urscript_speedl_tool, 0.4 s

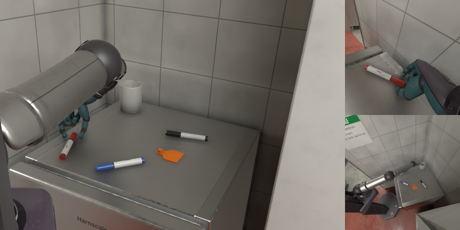R -272 525 969, 0 95 -31, -100 0 0, 20, tips 15 23 124, 15 72 126, 7 43 74, -10 40 66, -21 39 60. Camera 543, 2 42 91, 100 -6 0

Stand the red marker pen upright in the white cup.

speedl(in_tool([0.002, 0.002, -0.002, 0.00, 0.00, 0.00]), a=5)
rq_move(215)
set_thumb([0.000, 0.014, 0.000])
set_index([0.001, -0.011, -0.002])
set_middle([0.000, 0.000, 0.000])
set_ring([0.000, 0.000, 0.000])
set_little([0.000, 0.000, 0.000])
